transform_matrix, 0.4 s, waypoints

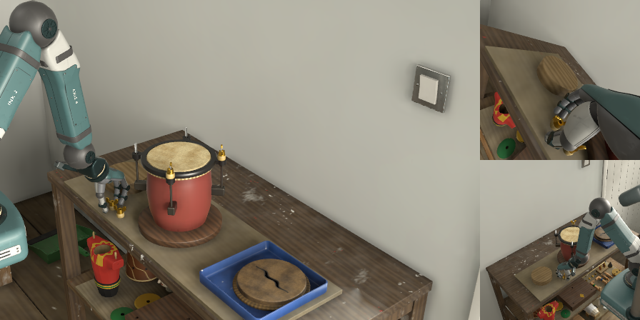R 463 153 27, 0 0 -100, 95 32 0, 37, tips 15 21 124, 24 72 125, 6 73 125. Base. Camera -288 -1314 1029, 56 68 -47, 78 -62 2
matrix: -0.318 0.948 -0.002 0.463 0.948 0.318 0.001 0.153 0.002 -0.001 -1.000 0.027; gripper: 0.037; thumb: 0.015 0.021 0.124; index: 0.024 0.072 0.125; middle: 0.006 0.073 0.125
base: 0.000 0.000 0.000

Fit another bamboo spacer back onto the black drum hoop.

matrix: -0.319 0.948 -0.001 0.463 0.948 0.319 0.002 0.153 0.003 -0.001 -1.000 0.026; gripper: 0.026; thumb: 0.015 0.026 0.124; index: 0.024 0.067 0.125; middle: 0.006 0.068 0.125
